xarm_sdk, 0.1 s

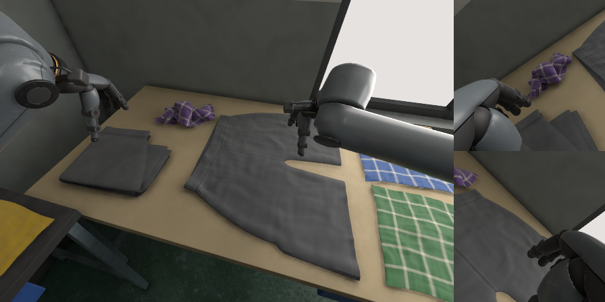R 583 -148 916, -1 0 -100, 100 0 -1, 96, tips 17 -13 122, 29 106 123, 6 107 125, -18 107 121. L 506 316 999, 0 1 -100, -100 0 0, 96, tips 17 13 122, 29 -106 123, 6 -107 125, -18 -107 121. Base. Head 5 45. Camera 148 10 1285, 70 6 -72, 9 -100 0
right.set_servo_cartesian([582.5, -148.4, 915.6, -179.7, 0.0, 89.9])
right.set_gripper_position(850)
right.move_thumb(16.8, -12.7, 121.9)
right.move_index(29.1, 106.0, 123.5)
right.move_middle(5.6, 107.0, 124.6)
right.move_ring(-18.0, 106.8, 121.1)
left.set_servo_cartesian([505.6, 315.6, 999.0, 179.8, 0.4, -89.8])
left.set_gripper_position(850)
left.move_thumb(16.9, 12.7, 121.9)
left.move_index(29.1, -106.0, 123.5)
left.move_middle(5.6, -106.9, 124.6)
left.move_ring(-18.0, -107.0, 121.0)
base.move(0.0, 0.0, 0.0)
head.move(5.0, 45.0)

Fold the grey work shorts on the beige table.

right.set_servo_cartesian([578.9, -146.6, 917.6, -179.9, 0.1, 90.0])
left.set_servo_cartesian([502.0, 317.3, 999.6, 179.9, 0.3, -89.8])
base.move(44.4, 0.0, -0.1)
